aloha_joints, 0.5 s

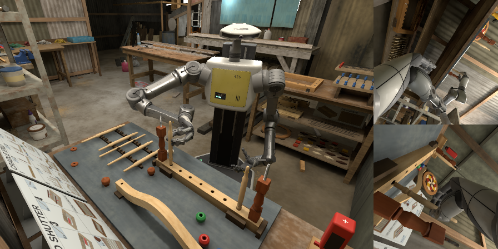R joints 54 53 -77 126 -30 -69 9, 648 -127 935, 93 -37 -1, 37 93 0, 13, tips 16 35 134, 25 64 136, 7 64 135, -11 47 60. L joints -39 10 -5 101 142 -62 18, 260 138 634, 32 -56 77, -84 22 50, 104, tips 9 10 133, 25 -112 135, 6 -113 135, -11 -113 131. Torso joints 572. Base. Camera 1268 165 1395, -82 -30 -49, -36 93 2
[-0.689, 0.168, -0.090, 1.757, 2.487, -1.080, 0.310, 1.00, 0.009, 0.010, 0.133, 0.025, -0.112, 0.135, 0.006, -0.113, 0.135, -0.011, -0.113, 0.131, 0.947, 0.925, -1.344, 2.193, -0.523, -1.206, 0.161, 0.12, 0.016, 0.035, 0.134, 0.025, 0.064, 0.136, 0.007, 0.064, 0.135, -0.011, 0.047, 0.060, 0.572, 0.000, 0.000, 0.000]

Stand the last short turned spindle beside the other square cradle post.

[-0.690, 0.168, -0.090, 1.758, 2.487, -1.079, 0.310, 1.00, 0.009, 0.010, 0.133, 0.025, -0.112, 0.135, 0.006, -0.113, 0.135, -0.011, -0.113, 0.131, 0.938, 0.919, -1.361, 2.175, -0.546, -1.201, 0.184, 0.00, 0.017, 0.052, 0.128, 0.024, 0.054, 0.133, 0.006, 0.056, 0.132, -0.011, 0.047, 0.060, 0.571, 0.000, 0.000, 0.000]
